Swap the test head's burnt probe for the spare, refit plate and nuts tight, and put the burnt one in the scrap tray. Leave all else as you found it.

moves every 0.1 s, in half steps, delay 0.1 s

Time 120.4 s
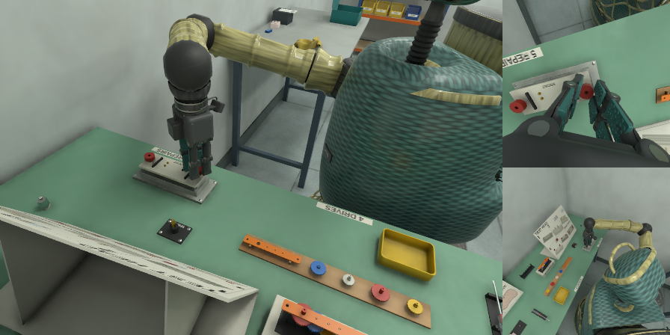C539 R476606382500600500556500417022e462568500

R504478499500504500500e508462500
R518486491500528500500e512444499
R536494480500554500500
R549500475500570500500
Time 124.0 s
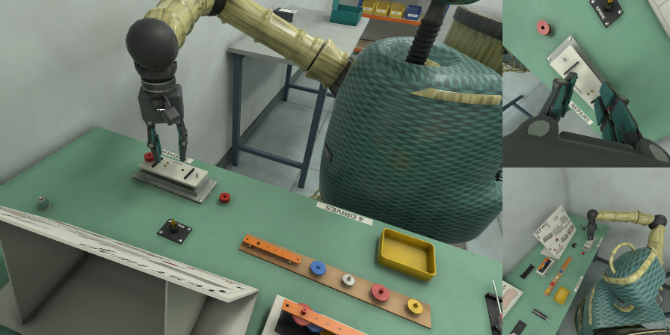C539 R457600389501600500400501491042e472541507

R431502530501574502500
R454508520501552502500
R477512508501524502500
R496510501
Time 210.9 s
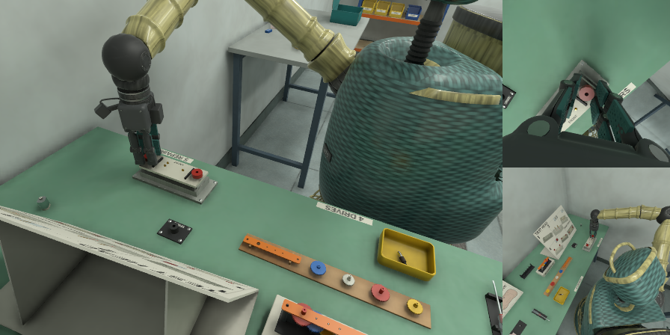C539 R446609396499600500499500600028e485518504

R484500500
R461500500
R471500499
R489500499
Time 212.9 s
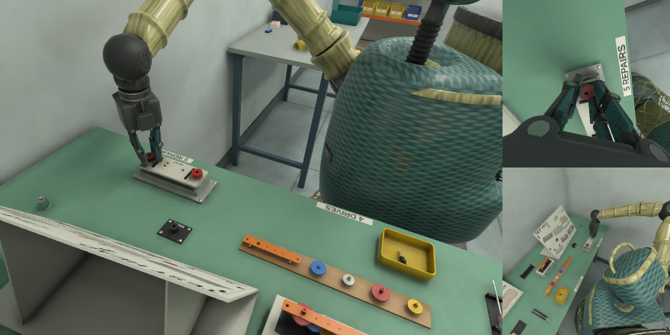C539 R444609396500600500584500554022e493505495

hold
R499500498500508500514
hold
hold
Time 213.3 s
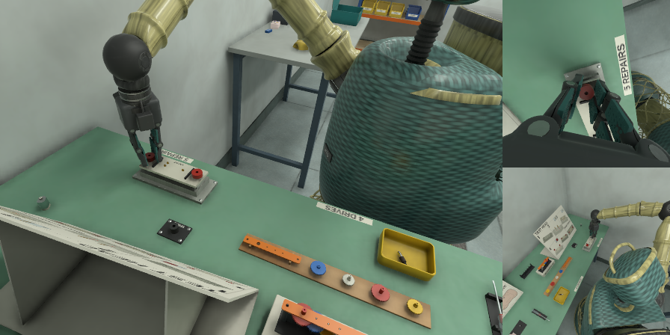C539 R444609396500600500585500552026e493505495

hold
R500494500
R500484500
R502468499
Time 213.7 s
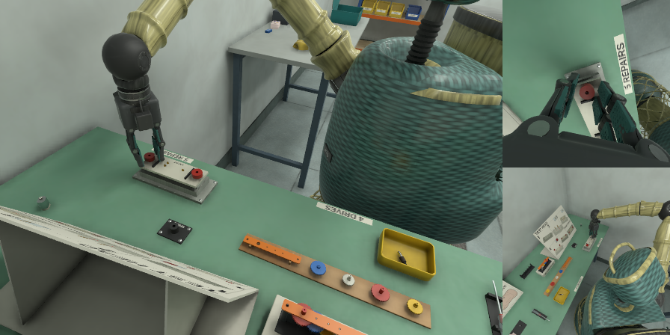C539 R444608396500600500586500550036e493505494

R502452499
R500446500493476506500
R501454498481438513500
R508460498473410522500
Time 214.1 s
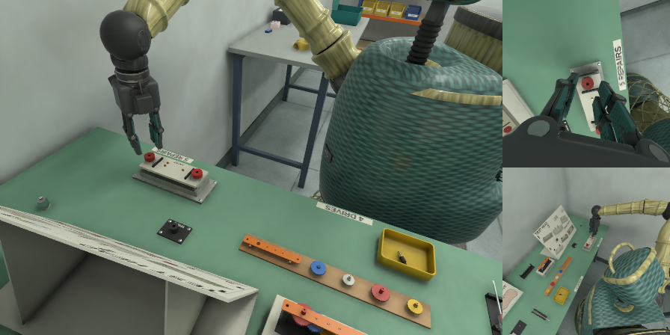C539 R444598395497600496578505562036e496502498

R512464499471398530500
R519464495473396540500
R525468493475398548500
R531474494479400553500
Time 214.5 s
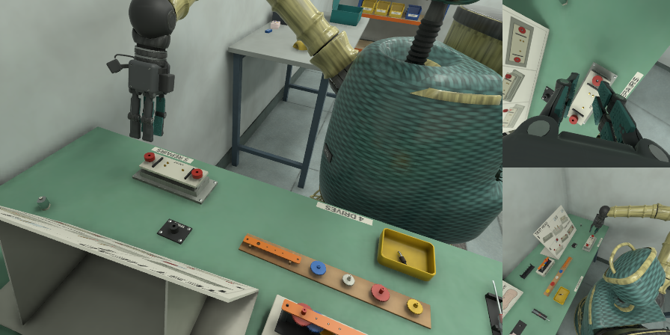C539 R448590395485594469509532594036e495512521

R538480494483404560500
R542480495485408568540
R546480494488414573540
R540486494490430567540
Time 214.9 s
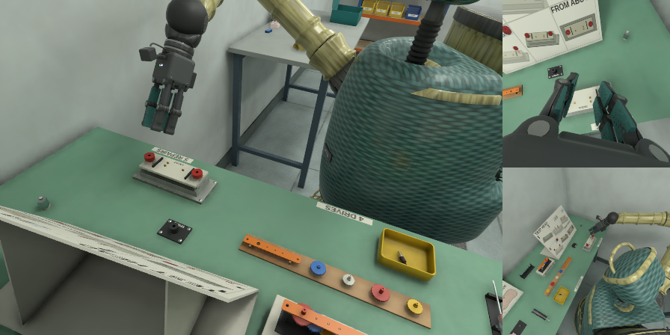C539 R456585394474578444431525567046e496524540

R528490495494450549540e504538540
R516494498497472530533
R508498498497490513500
R503500497499498502500
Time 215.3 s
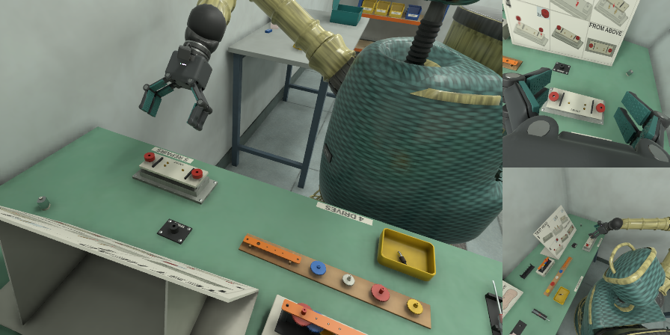C539 R461583393470567432409500540112e498531549

hold
hold
hold
R500500500
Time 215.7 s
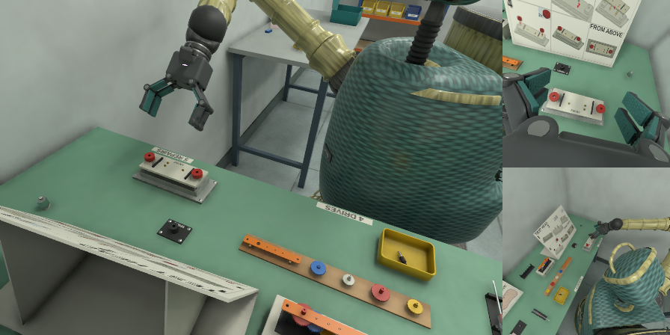C539 R461583393470567432408500540112e498532549

hold
hold
hold
hold
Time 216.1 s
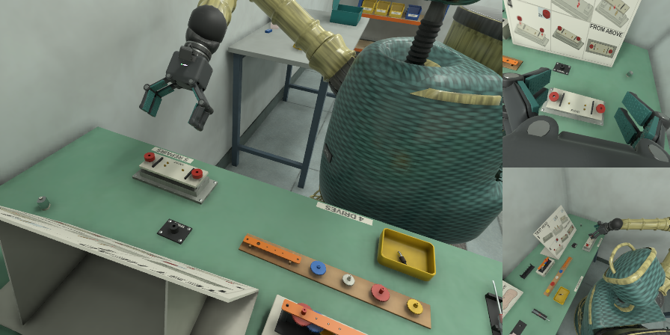C539 R461583393470567432408500540112e498532549

hold
hold
hold
hold
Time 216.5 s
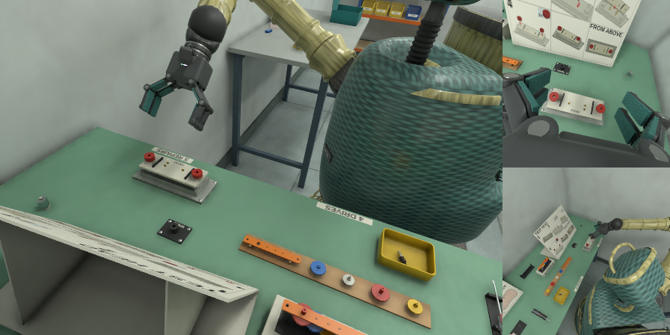C539 R461583393470567432408500540112e498532549

done
